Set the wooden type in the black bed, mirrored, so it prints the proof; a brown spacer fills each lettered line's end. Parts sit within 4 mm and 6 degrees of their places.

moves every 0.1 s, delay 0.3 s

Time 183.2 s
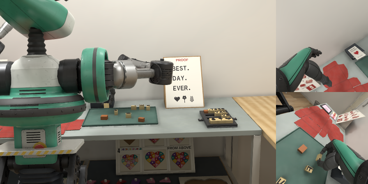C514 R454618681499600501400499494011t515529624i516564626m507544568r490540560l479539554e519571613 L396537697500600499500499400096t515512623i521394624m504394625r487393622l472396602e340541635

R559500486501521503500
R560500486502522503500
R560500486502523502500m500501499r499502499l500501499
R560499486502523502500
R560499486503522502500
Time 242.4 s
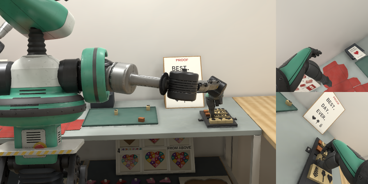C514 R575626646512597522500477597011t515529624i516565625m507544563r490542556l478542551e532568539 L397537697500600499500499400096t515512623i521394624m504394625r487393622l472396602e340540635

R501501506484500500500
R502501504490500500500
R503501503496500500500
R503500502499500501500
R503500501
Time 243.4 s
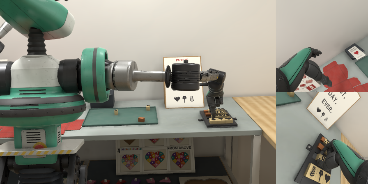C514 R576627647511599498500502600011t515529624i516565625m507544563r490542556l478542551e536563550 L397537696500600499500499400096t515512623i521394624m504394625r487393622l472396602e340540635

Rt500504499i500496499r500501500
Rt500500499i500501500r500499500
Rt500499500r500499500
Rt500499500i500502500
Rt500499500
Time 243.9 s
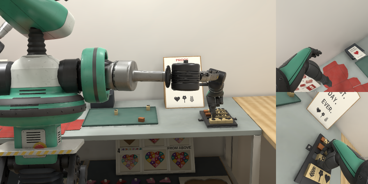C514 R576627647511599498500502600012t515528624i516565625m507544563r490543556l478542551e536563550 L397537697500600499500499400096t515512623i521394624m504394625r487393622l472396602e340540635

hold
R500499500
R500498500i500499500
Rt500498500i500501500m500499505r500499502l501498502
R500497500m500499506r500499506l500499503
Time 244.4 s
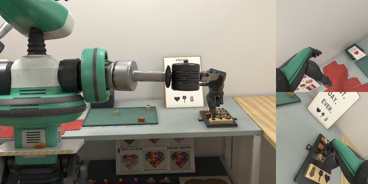C514 R576627647511599498500502600015t515526624i516568625m507544563r490542556l478542551e536563550 L397537697500600499500499400096t515512623i521394624m504394625r487393622l472396602e340540635

R500494500m499500506r500499505l500498505
R499490499i500501500m499500506
R499487499i499501500m500500505r500500502l500500502
R500486500r500500502l501500502
R500490500m500500502r500500502
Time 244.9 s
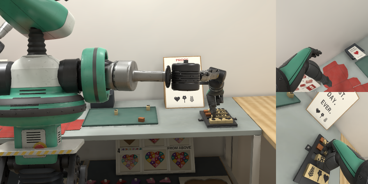C514 R576625647511599498500502600017t515525624i516569625m506544569r490540561l478540556e536563550 L397537697500600499500499400096t515512623i521394624m504394625r487393622l472396602e340540635

Rt500499501r500500502l500500502
Rr500500502l500500502
Rr500500502
Rt500499500i500502500
R494499500500497501500t500496500i500504501
R486498501500494501500i500504500
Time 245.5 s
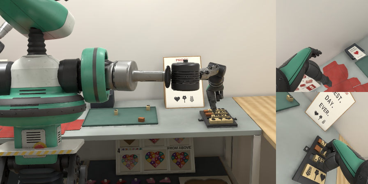C514 R576621647511599498500502600018t515524625i515570625m506543574r490540565l478540559e535562549 L397537697500600499500499400096t515512623i521394624m504394625r487393622l472396602e340540635

R474498502501490501500i500502500
R464499503501486501500e498504492
R454499503500482501500e498505493
R447500503500479502500e498503494
R444501504500478503500e499502497
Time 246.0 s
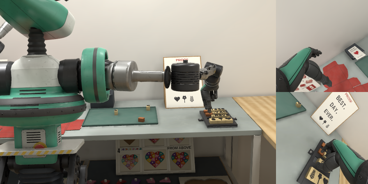C514 R568620647510600500489501599024t515520625i515574625m506543574r490540566l478540560e535562548 L397537697500600499500499400096t515512623i521394624m504394625r487393622l472396602e340540635

R443500505499478503500e500501500
R442499504499478503500e501501503
R442500504499477502500e502501507
R442499505499477502500
R442500504499477503500
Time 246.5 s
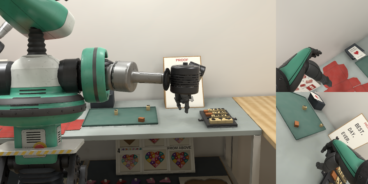C514 R540620648507600502453501588024t515520625i515574625m506543574r490540566l478540560e534564545 L397537697500600499500499400096t515512623i521394624m504394625r487393622l472396602e340540635

R445499504499478503500
R449500503499479502500
R457502503499482502500
R466505503499486502500
R477507502499490501500
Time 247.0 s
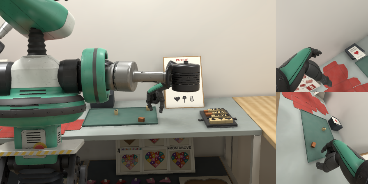C514 R510620650502600502421501561024t515520625i515574625m506543574r490540566l478540560e536564552 L397537697500600499500499400096t515512623i521394624m504394625r487393622l472396602e340541635

R486508501500493501500
R493506500
R498503500500499500500
hold
hold
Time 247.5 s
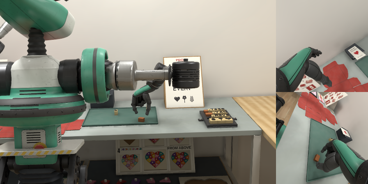C514 R496623650500600501410500543024t515520625i515574625m506543574r490540566l478540560e537563561 L397537697500600499500499400096t515512623i521394624m504394625r487393622l472396602e340541635

R501507500499501500500t500502500i500499500
R501515501499502500500t500506500i500493500
R501514501t500506500i500490500
R500508500500501500500t500505500i500495500
R500503500t500505500i500495500
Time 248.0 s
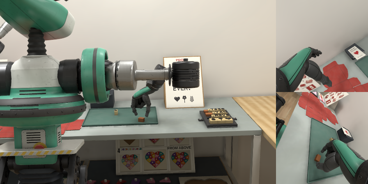C514 R496626650500600500410500544023t515521625i515573625m506543574r490540566l478540560e537563562 L397537696500600499500499400096t515512623i521394624m504394625r487393622l472396602e340541635

Rt500501500i500499500
Rt500504499i500494499m500500499r500500499l501500499
R500499500t500509497i501490497m500500497r500500497l501500497
R500493500t501512496i502488496
R500485499t501511497m500500497r500500497l500500497
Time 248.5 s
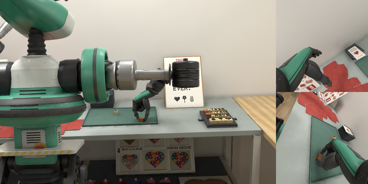C514 R496629651500600500411500545013t515527625i515566626m506543574r490540566l478540560e537563563 L397537696500600499500499400096t515512623i521394624m504394625r487393622l472396602e340541635

R501479499t501512497i502488497m500500497r500500497
R505478499m500500497r500500497l501500498
R514481499500504501500m500500497r500500497l501501498
R525485498501508502500e499502485
R537492496502513502500m500500497r500501497l500500498e497504479
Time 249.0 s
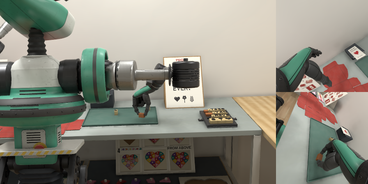C514 R496623650500600500411500545011t515528624i516564625m506543569r490540561l479540556e537563561 L397537697500600499500499400096t515512623i521394624m504394625r487393622l472396602e340541635

R547497495503517503500e496504476
R555500494504522503500m500500497l500500498e494504473
R559500494505524503500e493503473
R561501493505525502500m500501498r500501499l500501499e494503479
R561500494505526501500e494504482
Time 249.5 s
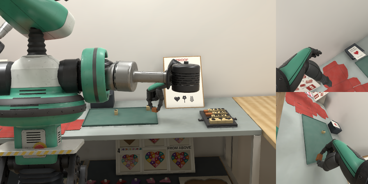C514 R514617650497600504423495563011t515528624i516563625m506543565r490541558l479540553e536564553 L397537697500600499500499400096t515512623i521394624m504394625r487393622l472396602e340541635

R560500493505526501500
R558501492505526501500t502513497m500501500r499501499l500501499
R555499494506525500500
R551501495505523499500
R542504496504519499500
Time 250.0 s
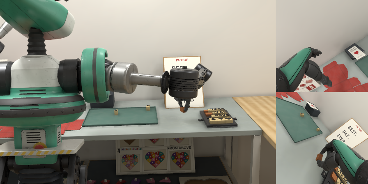C514 R546618648497599515460485591012t515528624i516563625m507544563r490542556l478541551e533566542 L397537696500600499500499400096t515512623i521394624m504394625r487393622l472396602e340541635

R532507497504515499500
R521509498503511498500
R512508499501507498500
R505505499500503499500
hold
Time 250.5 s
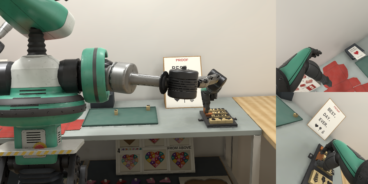C514 R569620646503597523494477597012t516528624i516564626m507545563r490542556l478542551e532566539 L397537697500600499500499400096t515512623i521394624m504394625r487393622l472396602e340540635

hold
hold
hold
R499505501501501501500
R499510502501502502500
R502510501
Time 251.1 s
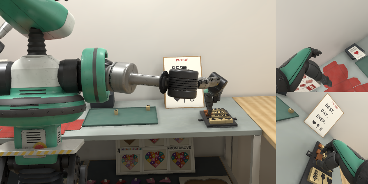C514 R571621646505597524498477597012t516528624i516564626m507545563r490542556l478542551e532566539 L397537697500600499500499400096t515512623i521394624m504394625r487393622l472396602e340540635

R504507500
R504506499
R502506499
R500505496
R500502494499501500500
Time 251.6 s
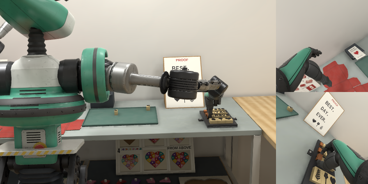C514 R572626647504597524500476597012t516528624i516564626m507545563r490542556l478542551e532567540 L397537697500600499500499400096t515512623i521394624m504394625r487393622l472396602e340540635

R501500497493500501500t501511497r500501500
R501501502487500502500
R501502504484500503500
R501502505484500504500t500509498
R501501504490500504500
